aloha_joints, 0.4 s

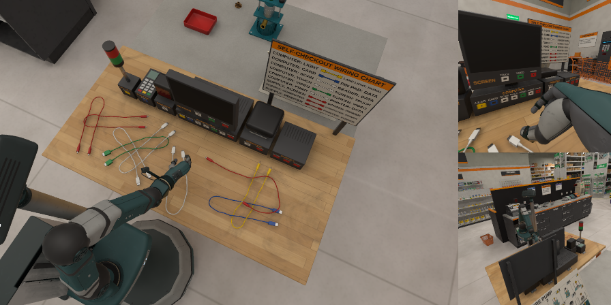R joints -82 15 136 -33 51, 98 528 957, -39 58 -71, 72 67 15, 19, tips 15 23 125, 15 70 126, 6 43 75. Torso joints 570. Base. Camera 446 261 2088, -15 31 -94, 91 42 0
[-1.432, 0.262, 2.380, -0.578, 0.895, 0.20, 0.015, 0.023, 0.125, 0.015, 0.070, 0.126, 0.006, 0.043, 0.075, 0.570, 0.000, 0.000, 0.000]

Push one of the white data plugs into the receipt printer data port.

[-1.430, 0.316, 2.403, -0.676, 0.981, 0.19, 0.015, 0.022, 0.124, 0.015, 0.070, 0.126, 0.006, 0.044, 0.074, 0.570, 0.000, 0.000, 0.001]
